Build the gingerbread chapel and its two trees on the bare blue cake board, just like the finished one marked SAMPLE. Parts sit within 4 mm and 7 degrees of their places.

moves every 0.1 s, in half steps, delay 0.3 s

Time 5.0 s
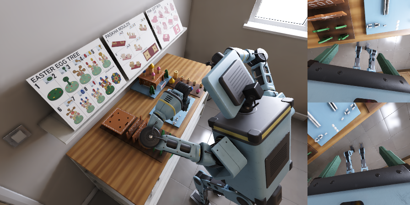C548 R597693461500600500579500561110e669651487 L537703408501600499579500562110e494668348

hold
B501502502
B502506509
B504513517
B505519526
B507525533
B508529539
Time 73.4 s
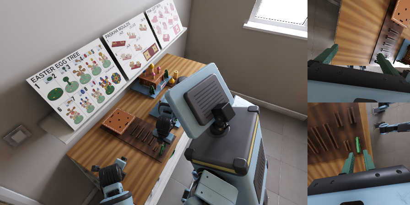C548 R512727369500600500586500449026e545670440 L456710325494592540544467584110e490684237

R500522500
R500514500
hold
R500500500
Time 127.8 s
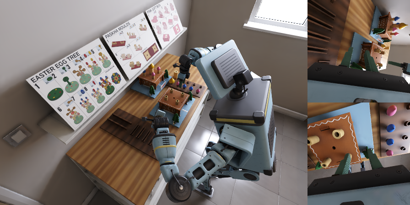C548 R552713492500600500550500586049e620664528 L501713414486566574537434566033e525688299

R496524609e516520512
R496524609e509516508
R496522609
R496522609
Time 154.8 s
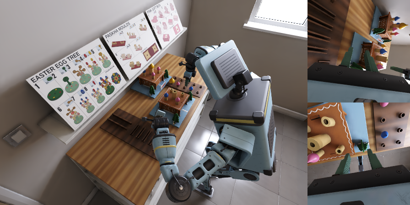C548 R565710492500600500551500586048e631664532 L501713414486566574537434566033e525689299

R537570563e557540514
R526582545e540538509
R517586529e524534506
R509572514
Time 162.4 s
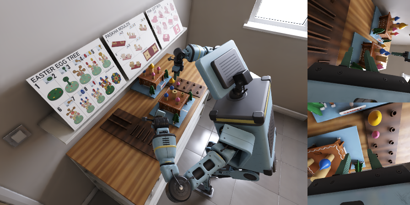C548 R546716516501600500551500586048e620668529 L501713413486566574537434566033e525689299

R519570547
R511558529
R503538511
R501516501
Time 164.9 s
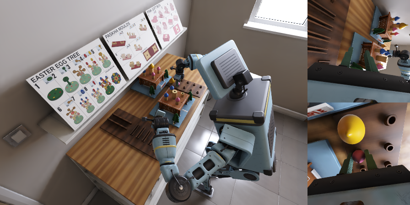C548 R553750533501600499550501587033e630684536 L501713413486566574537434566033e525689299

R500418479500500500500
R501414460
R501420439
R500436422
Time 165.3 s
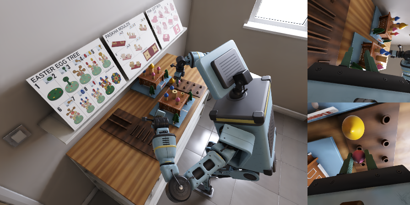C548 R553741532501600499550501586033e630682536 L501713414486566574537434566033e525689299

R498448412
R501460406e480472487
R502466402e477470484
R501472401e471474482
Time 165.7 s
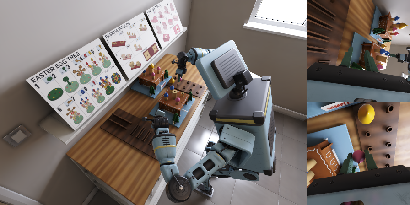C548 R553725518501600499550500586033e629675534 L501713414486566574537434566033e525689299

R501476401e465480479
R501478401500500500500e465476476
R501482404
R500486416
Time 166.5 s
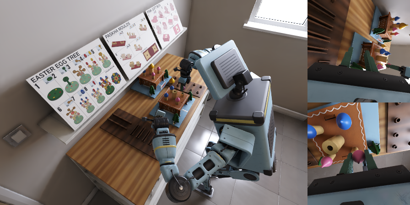C548 R553714477500600500550500586033e616664525 L501713413486566574537434566033e525689299

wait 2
R500502500
R500508500
R499512501
R499512501
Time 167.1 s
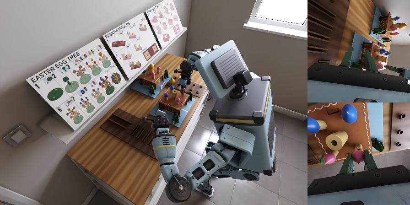C548 R553715474501600499550501586033e614664524 L501713414486566574537434566033e525689299

R500510500
R500510500
R500512500
R500512500
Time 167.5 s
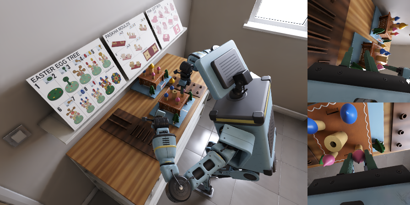C548 R553717474501600499550500586033e613665524 L501713413486566574537434566033e525689299

R500512500
R500510500
R500508500
hold
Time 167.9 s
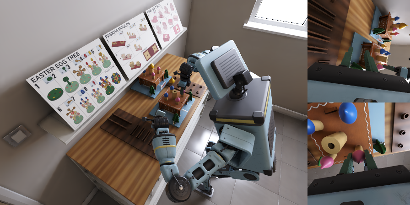C548 R553719474500600499550500586033e613666525 L501713413486566574537434566033e525689299

R500500500
hold
hold
hold
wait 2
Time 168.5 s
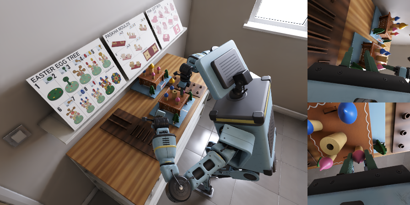C548 R553720474500600499550501586033e613667525 L501713413486566574537434566033e525689299

R500500500500500500533
hold
hold
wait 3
R500492503
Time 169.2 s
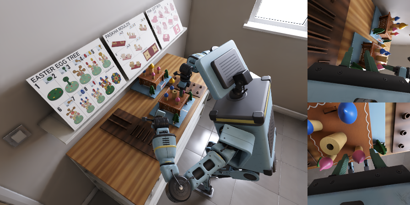C548 R553720474500600499550501586066e613667525 L501713413486566574537434566033e525689299

R500466506
R497444516
R492442539
R486456563
R482492586
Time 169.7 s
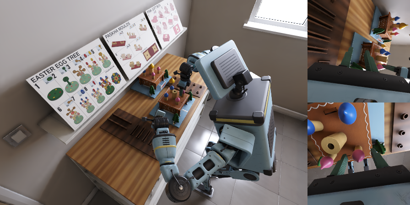C548 R553717475501600499550501586066e614666525 L501713414486566574537434566033e525689299

R478522599e525520520
R480540603e521524519
R478542604
R478544602
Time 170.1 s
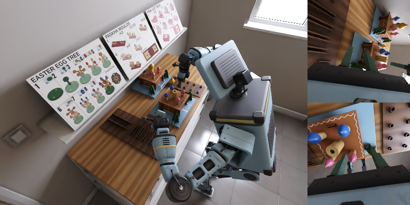C548 R550709488500600499550501586066e617664526 L501713413486566574537434566033e525689299

R478546602
R478542602
R477542600
R477546597
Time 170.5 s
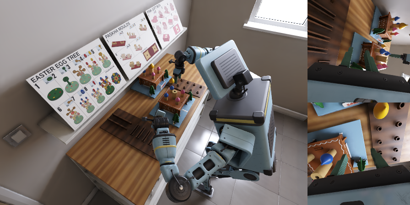C548 R546718510501600499550501586066e620670530 L501713413486566574537434566033e525689299

R480546587501498501500
R486540563
R491530537
R495516514
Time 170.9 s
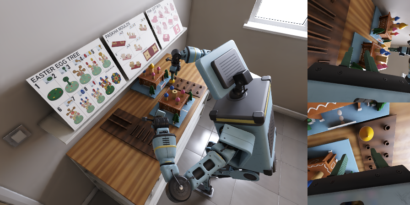C548 R541727532501600499550501586066e618676530 L501713413486566574537434566033e525689299

hold
R499500499
hold
R499506499
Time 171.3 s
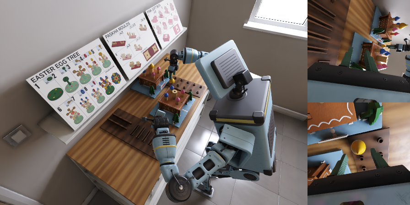C548 R539734541501600499550501587066e615680529 L501713414486566574537434566033e525689299

R500524497500500503500
R500542497
R501550499
R500548500e501514501
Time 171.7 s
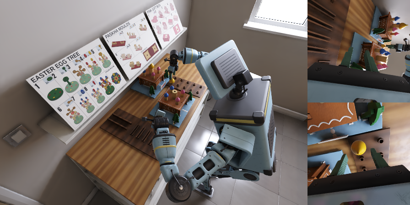C548 R539735541500600499550501587066e615680529 L501713413486566574537434566033e525689299

R500544500
R500532500
R500516500
hold
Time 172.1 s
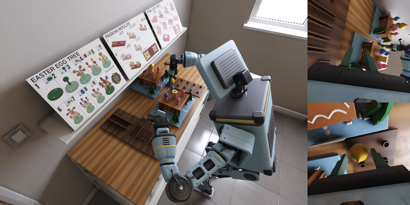C548 R539746541500600499550501587066e616684530 L501713414486566574537434566033e525689299

R500500500
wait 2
R500500500500502500482
hold
R500500500500500500500
hold
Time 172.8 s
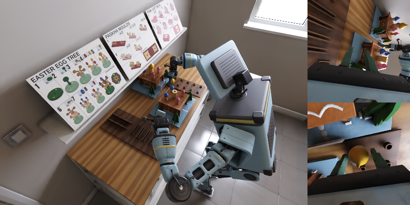C548 R539749541499600499550501587066e616686530 L501713413486566574537434566033e525689299

hold
R500482500500500500496
R500456500
R500428494
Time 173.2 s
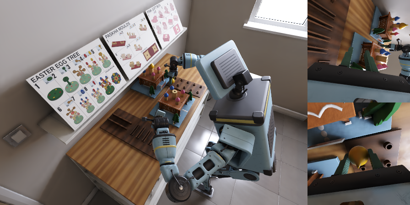C548 R539749541499600499550501587051e616686530 L501713413486566574537434566033e525689299

R501410484
R500404470
R499408456
R497418441
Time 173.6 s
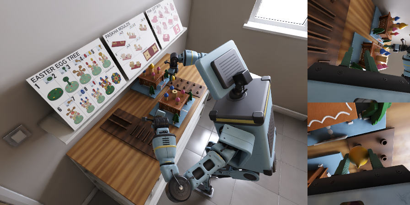C548 R539738540499600499550501587051e616682530 L501713414486566574537434566033e525689299

R498426428
R499440418
R498446412e489464485
R497456408e485464481
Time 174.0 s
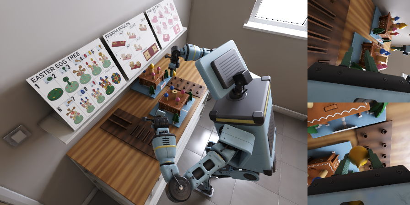C548 R539719529499600499550501586051e617673528 L501713414486566574537434566033e525689299

R498462404
R498470401499500499500
R496470402
R496474400500500497500
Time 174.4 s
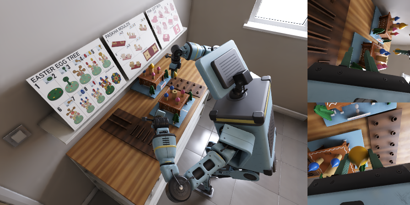C548 R538708510499600500550501586051e615666525 L501713414486566574537434566033e525689299

R496478400
R496488402
R498500407e470486468
R499516429e478494477
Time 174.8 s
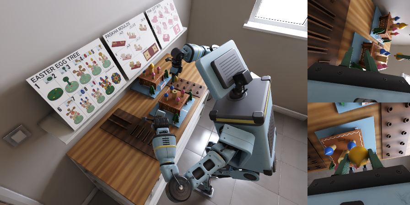C548 R538701488501600500550500586051e609661520 L501713414486566574537434566033e525689299

R499526462
R499524486
hold
hold
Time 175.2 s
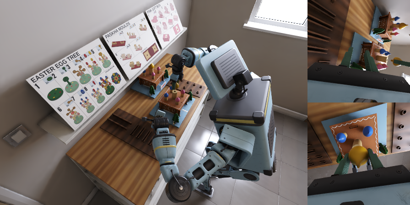C548 R537703471500600500550500586051e603659513 L501713413486566574537434566033e525689299

hold
hold
R500502500
R499508501
R499512501
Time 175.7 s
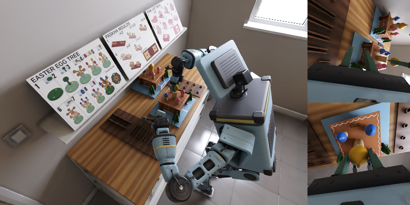C548 R537705470500600499550500586051e602660513 L501713413486566574537434566033e525689299

R500512500
R500510500
R500512500
R500512500
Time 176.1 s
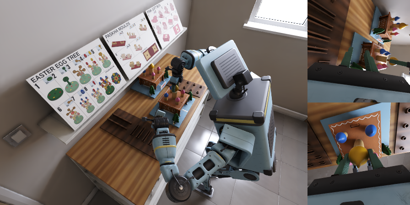C548 R537707470500600499550500586051e602661513 L501713413486566574537434566033e525689299

R500512500
R500510500
R500508500
hold
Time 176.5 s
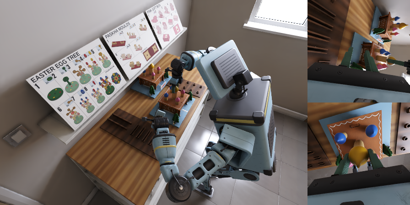C548 R537709470500600499550500586051e602662514 L501713413486566574537434566033e525689299

hold
R500502500500500500529
hold
hold
hold
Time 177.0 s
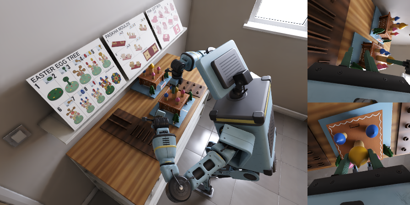C548 R537710470500600499550500586051e601663514 L501713413486566574537434566033e525689299

R500498500
R501478501
R503452503
R512428514
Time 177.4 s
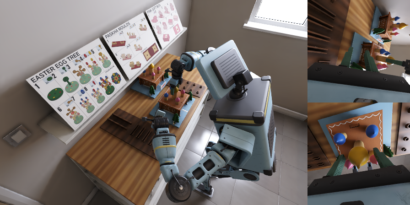C548 R537711470500600499550500586080e601663514 L501713413486566574537434566033e525689299

R526414528e529458504
R544424550
R559450566
R568480577
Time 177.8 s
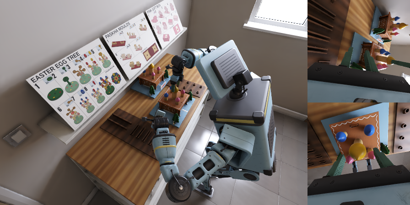C548 R538701471500600499550500586080e603659514 L501713413486566574537434566033e525689299

R572504581
R571518580e580520551
R569524581e583522545
R568526577e580528540
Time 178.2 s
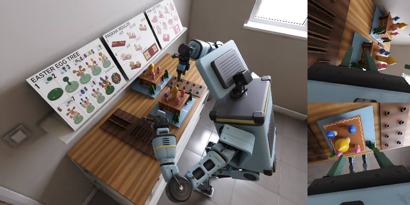C548 R550690485500600499550501586080e616655522 L501713413486566574537434566033e525689299

R565530575e577534534
R553530561e564530525
R536528541e545524516
R517518520e522508506
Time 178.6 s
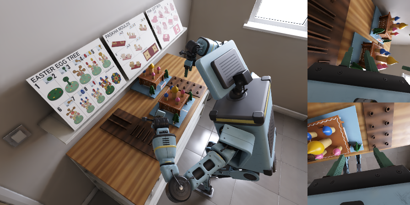C548 R565694503500600499550501586080e634661532 L501713413486566574537434566033e525689299

Re506506503
hold
R500500500
hold
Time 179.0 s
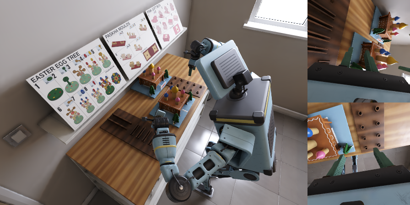C548 R573700512500600499550500586080e645666536 L501713414486566574537434566033e525689299

hold
hold
hold
hold
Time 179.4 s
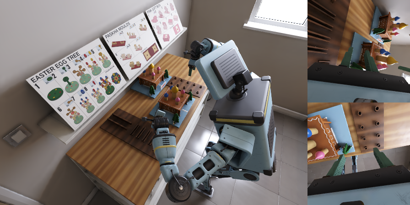C548 R573700512500600500550500586080e644666536 L501713413486566574537434566033e525689299

hold
hold
hold
hold
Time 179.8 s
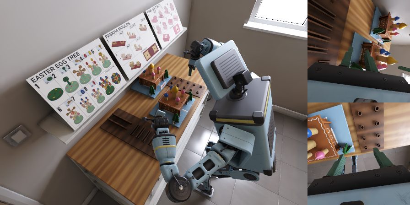C548 R573700512500600500550500586080e644666536 L501713413486566574537434566033e525689299

hold
hold
hold
hold
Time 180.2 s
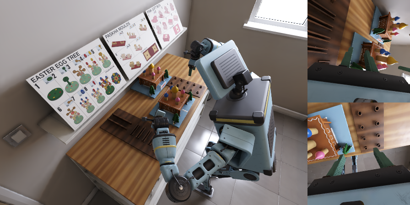C548 R573700512500600500550500586080e644666536 L501713413486566574537434566033e525689299

done
